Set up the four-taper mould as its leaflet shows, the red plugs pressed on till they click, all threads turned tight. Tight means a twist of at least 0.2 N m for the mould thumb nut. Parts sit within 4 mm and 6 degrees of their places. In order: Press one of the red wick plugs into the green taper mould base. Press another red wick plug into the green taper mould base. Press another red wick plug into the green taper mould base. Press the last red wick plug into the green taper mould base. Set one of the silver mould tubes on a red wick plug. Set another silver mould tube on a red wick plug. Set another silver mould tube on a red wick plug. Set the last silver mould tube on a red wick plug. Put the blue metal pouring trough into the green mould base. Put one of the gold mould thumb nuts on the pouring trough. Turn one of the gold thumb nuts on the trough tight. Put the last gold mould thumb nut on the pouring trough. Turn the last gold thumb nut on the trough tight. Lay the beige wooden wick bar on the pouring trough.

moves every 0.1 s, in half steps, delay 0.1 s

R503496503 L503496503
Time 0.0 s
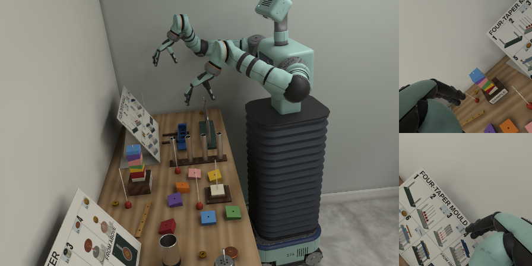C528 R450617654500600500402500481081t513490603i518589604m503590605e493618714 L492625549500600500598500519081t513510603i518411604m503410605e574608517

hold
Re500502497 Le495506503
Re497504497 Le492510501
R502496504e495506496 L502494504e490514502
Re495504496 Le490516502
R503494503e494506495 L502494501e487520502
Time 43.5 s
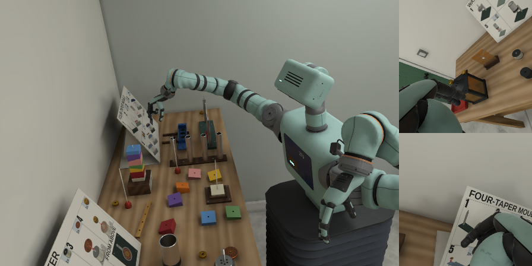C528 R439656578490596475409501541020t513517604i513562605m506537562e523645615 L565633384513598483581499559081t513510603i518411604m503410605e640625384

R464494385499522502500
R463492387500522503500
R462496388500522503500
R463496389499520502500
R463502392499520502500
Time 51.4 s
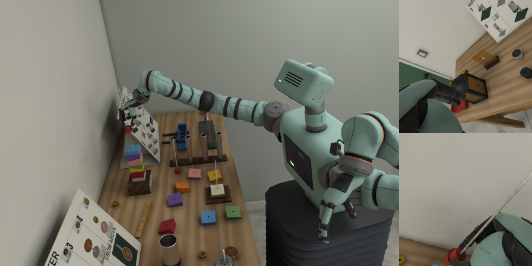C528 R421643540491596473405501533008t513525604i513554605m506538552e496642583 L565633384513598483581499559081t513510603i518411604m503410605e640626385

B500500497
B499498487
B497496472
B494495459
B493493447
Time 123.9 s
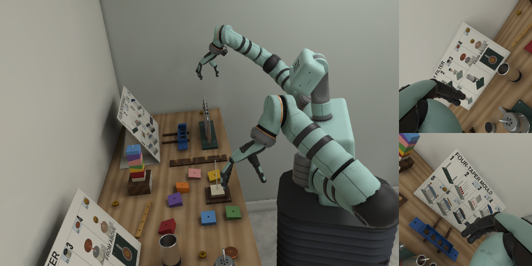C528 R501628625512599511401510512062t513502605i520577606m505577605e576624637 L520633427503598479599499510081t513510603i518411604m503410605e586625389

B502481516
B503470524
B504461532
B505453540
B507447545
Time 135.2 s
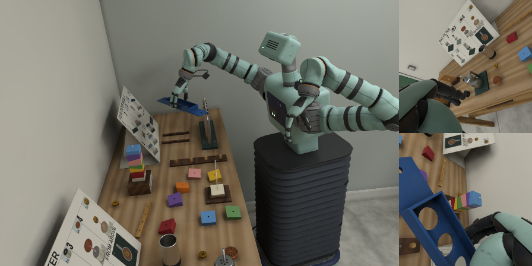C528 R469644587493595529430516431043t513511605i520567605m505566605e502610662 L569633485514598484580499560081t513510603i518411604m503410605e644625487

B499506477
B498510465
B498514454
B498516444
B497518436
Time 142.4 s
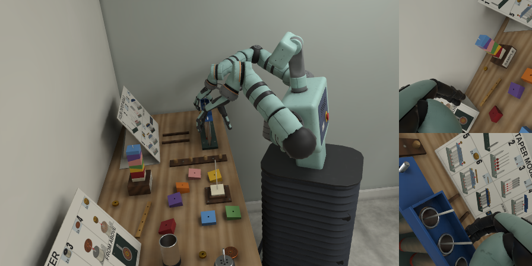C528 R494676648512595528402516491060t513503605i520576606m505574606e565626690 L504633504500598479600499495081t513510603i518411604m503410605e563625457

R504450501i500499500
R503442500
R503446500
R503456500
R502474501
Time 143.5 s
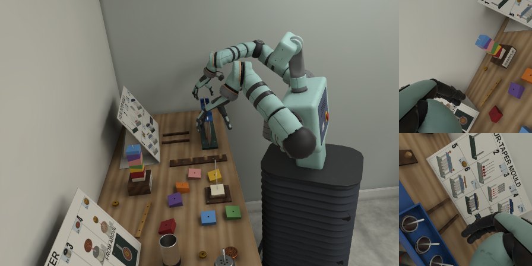C528 R494661648512595528402516491063t512502605i519577606m505576606e566618688 L504633504500598479600499495081t513510603i518411604m503410605e563625457

Rt500490499i494510499m499465469
Rt500491498i495507498m501474462
hold
Rm501497488
Rm500499496
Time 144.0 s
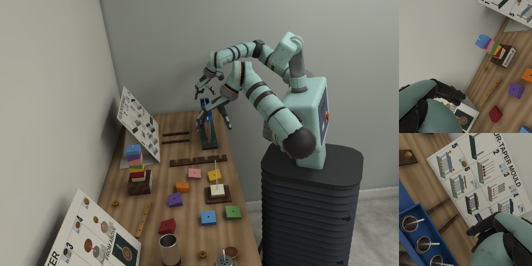C528 R494661648512595528402516491059t512490603i513587605m505537565e566618688 L504633504500598479600499495081t513510603i518411604m503410605e563625457

hold
hold
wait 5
R501498527497504503500t500504501i500499500
R497498556496510505500t500512502i500493501
R494498584492514506500t500517502i500488501
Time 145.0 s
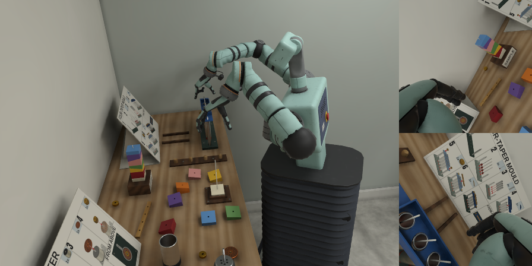C528 R493661651512596526401514493057t512491603i513585605m505537563e567619689 L504633504500598479600499495081t513510603i518411604m503410605e563625457

R492500604488518508500t500514501i500491500
R492500611489520509500t500510500
R490500613489522509500t500510500i500494499
R490500613489522509500t500504499i500491499
R490500613489520509500t500502500
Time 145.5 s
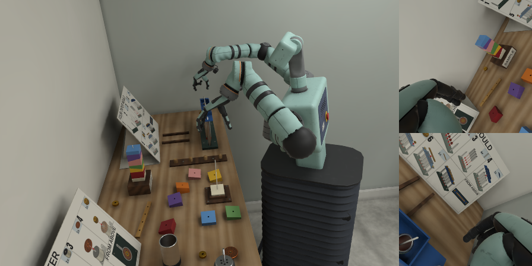C528 R489662680509599514401507510030t512511605i513571606m505537563e577625698 L504633504500598479600499495081t513510603i518411604m503410605e563625457

R492504611489520509500t500502500
R493512607491520511500t500506500i500494500m500500499
R492528598492518509500t501500500i500499500m501500500
R492546586493516508500t500505499i500494499m500500499
R495566561495512506500t500499500i500502500m500500501
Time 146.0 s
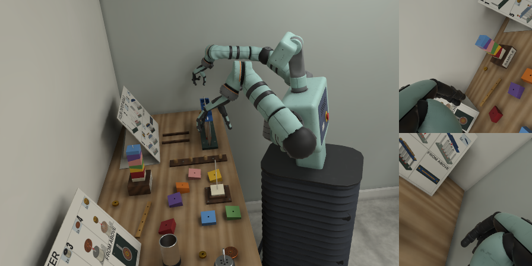C528 R486668709503600503404502527023t513514605i513563605m505537562e581632702 L504633504500598479600499495081t513510603i518411604m503410605e563625457

R497580540496508505500
R499586520e500538506
R502588507e499534504
R503588500
R501584498m500500499
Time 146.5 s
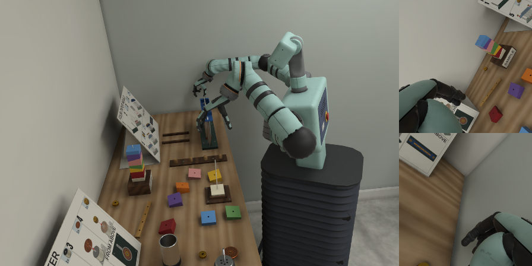C528 R485691717501600500405501532024t512514605i513564605m505537563e581643704 L504633504500598479600499495081t513510603i518411604m503410605e563625457

R501574498
R501558498
R501530498
R503506500
R504498498
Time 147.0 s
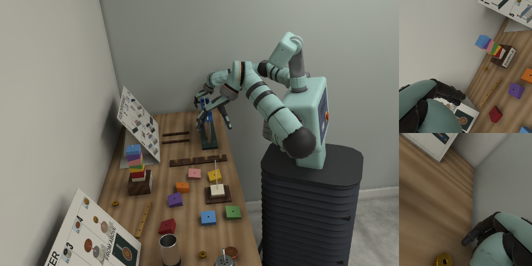C528 R485707717500600500405500532024t512514605i513564605m505537562e580651704 L504633504500598479600499495081t513510603i518411604m503410605e563625457

hold
R503500500
R503514500
R503530497499500502500
R503534497
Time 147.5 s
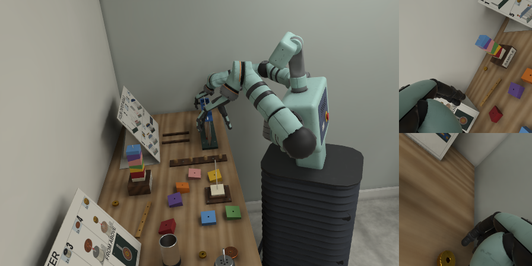C528 R485709716500600500405500532024t512514605i513564605m505537562e580652704 L504633504500598479600499495081t513510603i518411604m503410605e563625457

R503530497
R504518498
hold
hold
hold
hold
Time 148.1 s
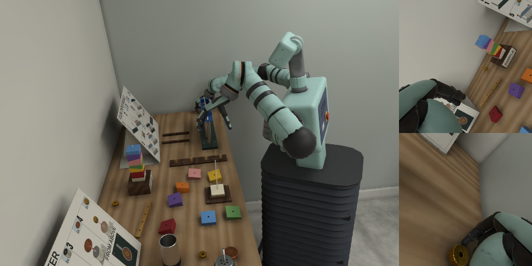C528 R485715716500600500405500532024t512514605i513564605m505537562e580655704 L504633504500598479600499495081t513510603i518411604m503410605e563625457

hold
R501498498
hold
R501496498
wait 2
Rt500503500i500498500
Rt500506500i500496500
Ri500496500
Rt500505500i500496500
Rt500505500i500496500
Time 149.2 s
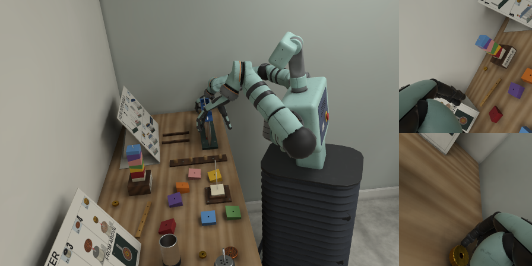C528 R485715716500600500405500532018t513518605i513561605m505537562e580655704 L504633504500598479600499495081t513510603i518411604m503410605e563625457

Rt500505500i500496500
Rt500505500i500496500
Rt500502499i500498500
Rt501507498i501493499m500500499
Rt501512497i501488497m500500497
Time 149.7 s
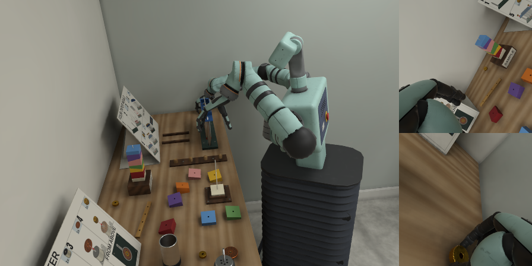C528 R485715716500600500405500532012t513523605i513558606m505537562e580655704 L504633504500598479600499495081t513510603i518411604m503410605e563625457

Rt501513496i501487496
Rt501514496i502486496m500500497
Rm500500497
hold
Rm500500497
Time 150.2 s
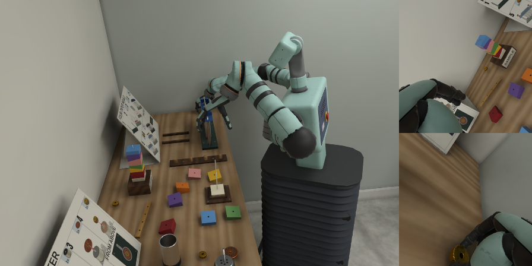C528 R485715716500600500405500532010t513524604i513557605m505537558e580655704 L504633504500598479600499495081t513510603i518411604m503410605e563625457

R503492500
R503472500
R501448498i501487496m500500498
R503430497
R503418497e504460501
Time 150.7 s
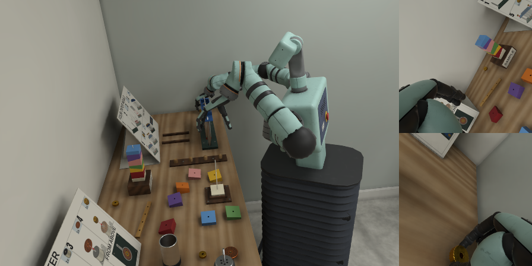C528 R485710716500600500405500532010t512524604i514557605m505537555e580653704 L504633504500598479600499495081t513510603i518411604m503410605e563625457

R501412498t502514496m500501499e501456498
R502414501
R503414500
R503414497500498500500
R505412488500488500500
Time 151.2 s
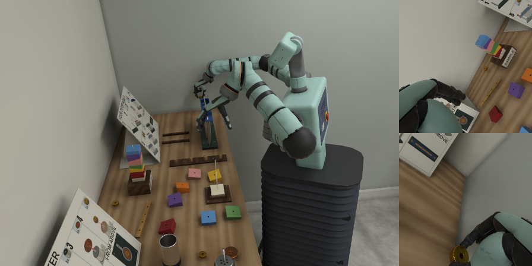C528 R485687716500600500405500532011t512524604i513556605m505538553e582642704 L504633504500598479600499495081t513510603i518411604m503410605e563625457

R505414478500476500500
R506424466500464500500
R508440457499452502500
R508460454499448502500
R508474454500448500500
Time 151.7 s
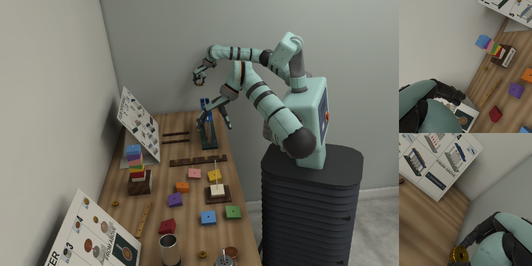C528 R486667709499600500400499505011t512524604i513556605m505538553e582636704 L504633504500598479600499495081t513510603i518411604m503410605e563625457

R508486454500446500500
R508492451497446500500
R508496451497448500500
R509500452499448502500e478508492
R509502452500446500500
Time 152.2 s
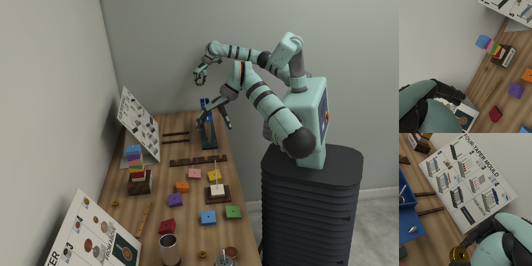C528 R488663696499600499410498456011t512524604i513556605m505538553e579639703 L504633504500598479600499495081t513510603i518411604m503410605e563625457

R509500452498446499500
R509504452498448499500
R508508457500450500500
R506518466499462502500
R505528478500476500500
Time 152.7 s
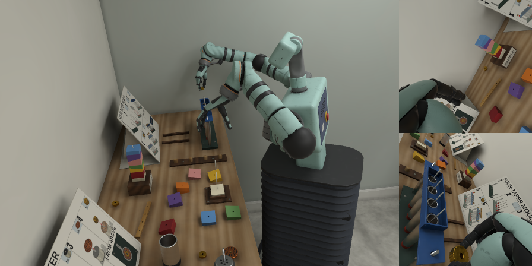C528 R490664683499600498442498418011t512524604i513556605m505538553e571641699 L504633504500598479600499495081t513510603i518411604m503410605e563625457

R503518490
R504504498498498499500
hold
hold
hold
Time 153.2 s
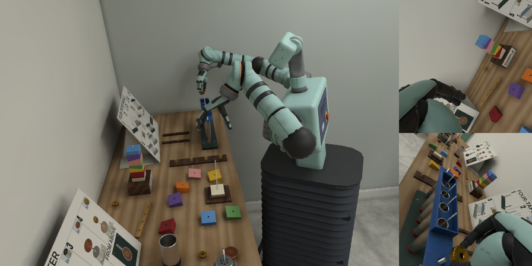C528 R491669680499600497452497413011t512524604i513556605m505538553e570644698 L504633504500598479600499495081t513510603i518411604m503410605e563625457

R504502498
R507506498
R508506497501500498500
R510504498
R507506498
R504506498
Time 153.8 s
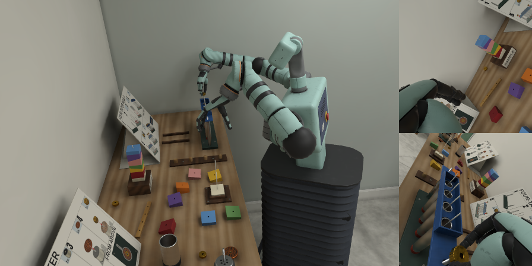C528 R492671680500600498451498413011t512524604i513556605m505538553e571645699 L504633504500598479600499495081t513510603i518411604m503410605e563625457

R503506500
R502506501
R503508500
R503508500
R503508500
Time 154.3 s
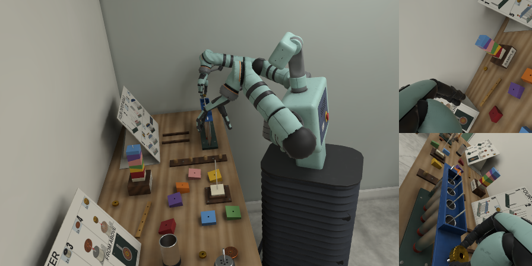C528 R492673680500600498451498413011t512524604i513556605m505538553e571646699 L504633504500598479600499495081t513510603i518411604m503410605e563625457

R503508500
R503504500
R501502498
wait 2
Rt503516496i502486496
R501500498503504500500t503517495i502485496
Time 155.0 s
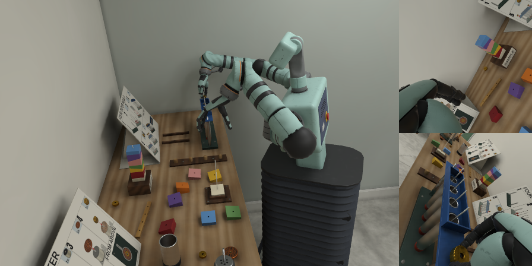C528 R492675680500600498451498413011t512524604i513556605m505538553e571647699 L504633504500598479600499495081t513510603i518411604m503410605e563625457

R501498498504508501500
R501498498504516501500
R501500498502530501500
R503500500500548500500t502515496i501487496e533488517
R503500500500564500500t502513497i501489497
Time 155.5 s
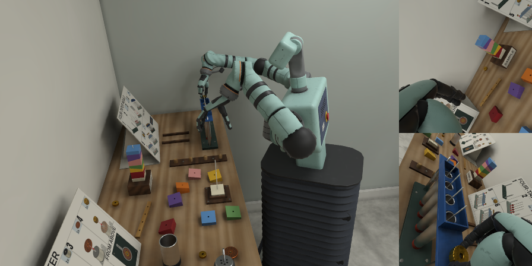C528 R492675680500600501440500420011t513523605i513556605m505538553e575647701 L504633504500598479600499495081t513510603i518411604m503410605e563625457

R502500501500580500500t502512497i501490497
R502500501500592500500t502511497i502491498
R503500500499596502500t501510497i501492498
R503500500499596502500
R502500501500596500500t502511497i501490497
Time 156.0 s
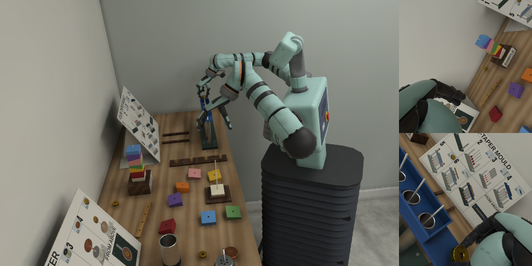C528 R492675680501600501401501484011t513524604i513556605m505538553e584638705 L504633504500598479600499495081t513510603i518411604m503410605e563625457

R500498500500598500500t502514496i502486496
R503498500502598501500t502516495i502485495
R503498500503596500500i502484495
R503500500501596498500
R503498500501598498500
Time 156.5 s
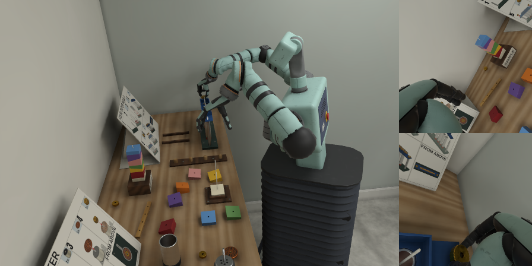C528 R492675680500600499427501569010t513524604i512556605m505538553e576628698 L504633504500598479600499495081t513510603i518411604m503410605e563625457

R503498500501598498500
R503498500501594498500
R504498501501584498500
R504498501501570498500
R503498500501550498500e466484447
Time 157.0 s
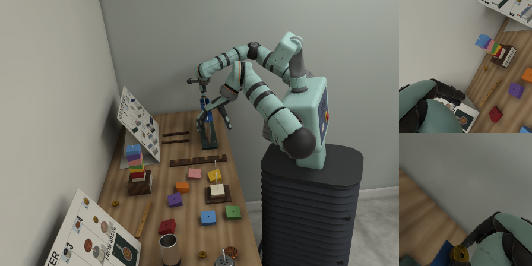C528 R492675680500600499507501600010t513524604i512556605m505538553e560619681 L504633504500598479600499495081t513510603i518411604m503410605e563625457

R504498498500530500500e479484461
R506498500500514500500
hold
hold
Rt500511497i502489497
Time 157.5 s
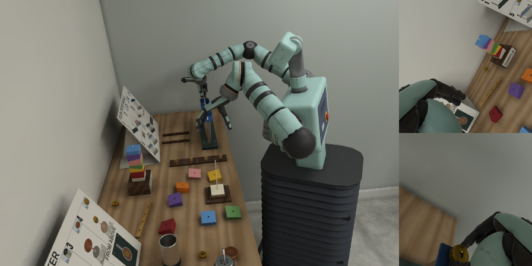C528 R492675680501600500533500594010t513524604i512556605m505538553e555615673 L504633504500598479600499495081t513510603i518411604m503410605e563625457

R503498500500496500500t500503499i500497499
R503498500500490500500t500499500i500501500
R506498500500480500500t500499500i500501500
R504498501500470500500t500498500i500501500
R504498501500454500500t500498500i500502500
R503498500499436502500t500496500i500504500
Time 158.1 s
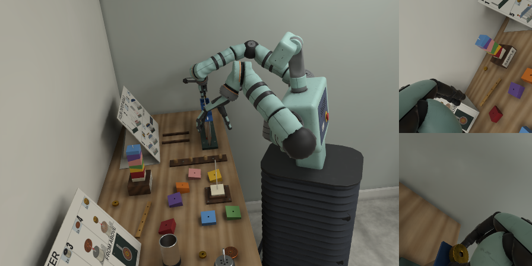C528 R492675680501600500519500598014t514522604i512559605m505538553e557615676 L504633504500598479600499495081t513510603i518411604m503410605e563625457

R502498501499420502500t500496500
R503498503500412500500
R503498503500408500500t499497500i501500500m500499504
R504498501497406500500m500500505
R504498501497406500500m500500505
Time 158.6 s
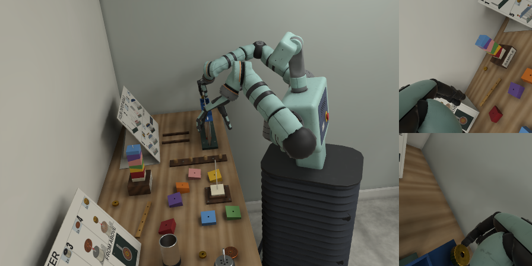C528 R492675680501600501447500585020t513517604i512563605m505537554e571622693 L504633504500598479600499495081t513510603i518411604m503410605e563625457

R503496503499406502500m500500505
R502498501499406502500m500499504
R502498501499404502500m500500503
R502498501497404500500m500500502
R502498501497406500500
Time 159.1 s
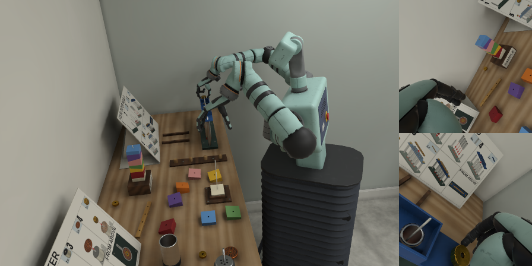C528 R492675680501600501401501511020t513516604i513562605m505537561e584633704 L504633504500598479600499495081t513510603i518411604m503410605e563625457

R502498501497406500500
R501498498497406500500
R501498498497406500500
R501498498500408500500
R501498498500418500500
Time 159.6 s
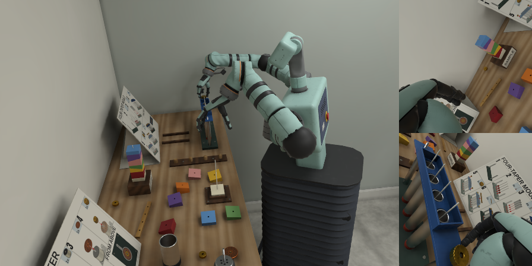C528 R492675680500600500430500429021t513516604i513562605m505537562e578643703 L504633504500598479600499495081t513510603i518411604m503410605e563625457

R501496498500432500500
R503496497500450500500
R504496498501468498500e462510473
R503498500501486498500
hold
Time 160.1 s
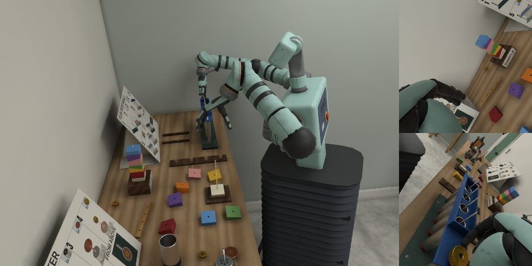C528 R492675680499600500479500402021t513516604i513562605m505537562e564646695 L504633504500598479600499495081t513510603i518411604m503410605e563625457

hold
Ri499501500
Rt500505500i499496500
Ri500496500
Ri500496500
Rt500504500i500496500
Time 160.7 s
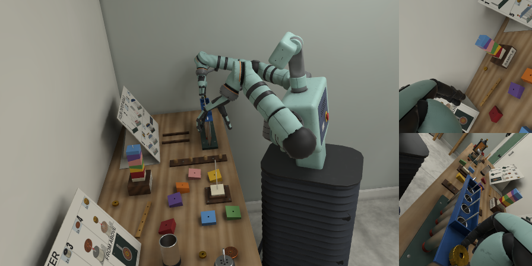C528 R492675680500600500480500402016t513519604i512560605m505537562e563647694 L504633504500598479600499495081t513510603i518411604m503410605e563625457

Rt500501500i500499500
Rt500506499i501494499m500500499
Rt501510497i502490497m500500497
Rt501506499i501495499
R504496498500502500500t500507499i500494499m500500497
R504496498500504500500i500494499m500500497
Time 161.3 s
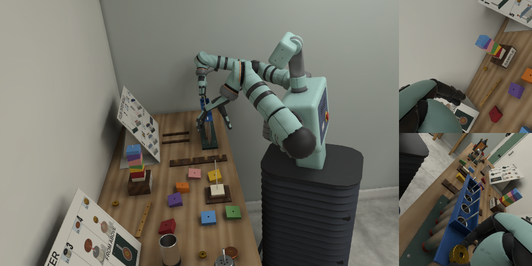C528 R491676680500600500480500402012t513522604i513556605m505537560e563647694 L504633504500598479600499495081t513510603i518411604m503410605e563625457

R503498500500512500500t500509498e505514504
R503498500500522500500i501493498m500500497
R503496500500538500500t501510498i501492498
R503496500500556500500t502510498m500500498
R504498501500572500500i501492498m500500498
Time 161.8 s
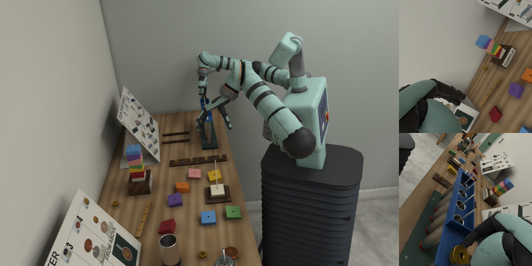C528 R492675680500600500463500407012t511522604i513555605m506537556e568649697 L504633504500598479600499495081t513510603i518411604m503410605e563625457

R503498500499586502500t503511497i501491498m500500498
R503496500500594503500t503512497i501489497m500501498
R503498500499596502500t504514496i502488497
R503498500499596502500t503515496i502486496
R504496498500596500500t503516495i502485495
